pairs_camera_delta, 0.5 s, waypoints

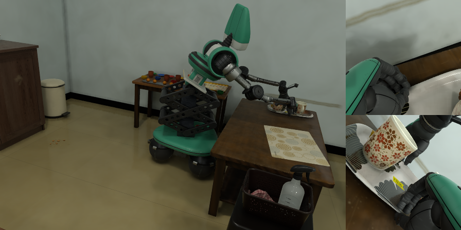R 911 -5 2058, 26 77 58, 31 -63 71, 2, tips 16 37 122, 20 53 122, 4 54 121, -12 59 121, -27 61 109. L 964 -73 2216, 25 96 13, -28 20 -94, 0, tips 18 -52 116, 23 -65 125, 4 -64 125, -12 -62 121, -28 -64 109. Base. Camera 1183, 8 -92 -38

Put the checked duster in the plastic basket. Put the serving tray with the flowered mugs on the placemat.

R: position x=+0 y=-12 z=+2 rotation rx=+0.3 ry=-0.2 rz=-0.2 grip=-2 thumb thumb_x=+4 thumb_y=+32 thumb_z=-16 index index_x=+0 index_y=-10 index_z=-5 middle middle_x=+0 middle_y=-2 middle_z=+0 ring ring_x=+0 ring_y=-1 ring_z=+0 little little_x=+0 little_y=-1 little_z=+0 | L: position x=-1 y=-3 z=-11 rotation rx=-0.5 ry=+0.2 rz=+0.2 thumb thumb_x=+1 thumb_y=-13 thumb_z=-7 index index_x=-3 index_y=+22 index_z=-8 middle middle_x=+1 middle_y=+12 middle_z=-4 ring ring_x=+0 ring_y=+4 ring_z=-2 little little_x=+1 little_y=+4 little_z=+0
